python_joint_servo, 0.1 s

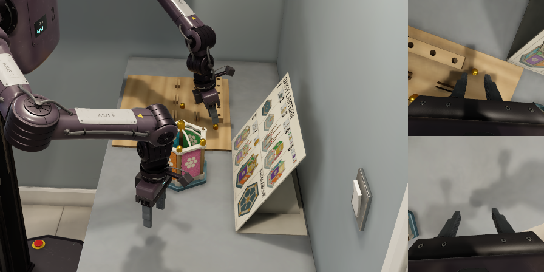R joints 66 44 -87 86 -74 -16 140, 481 -231 95, -1 0 -100, -19 -98 0, 64. L joints 74 47 -109 80 -50 -18 147, 543 310 58, 23 11 -97, 42 -91 0, 34. Torso joints 851. Base. Camera 768 -1345 1123, -12 82 -57, 98 18 4
right.servo_j([1.146, 0.776, -1.519, 1.498, -1.295, -0.276, 2.441])
right.gripper.move(0.064)
left.servo_j([1.297, 0.812, -1.898, 1.396, -0.877, -0.319, 2.560])
left.gripper.move(0.034)
torso.move(0.851)
base.move(0.000, 0.000, 0.000)

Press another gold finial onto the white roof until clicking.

right.servo_j([1.146, 0.776, -1.520, 1.497, -1.294, -0.276, 2.440])
left.servo_j([1.266, 0.785, -1.901, 1.331, -0.842, -0.302, 2.529])
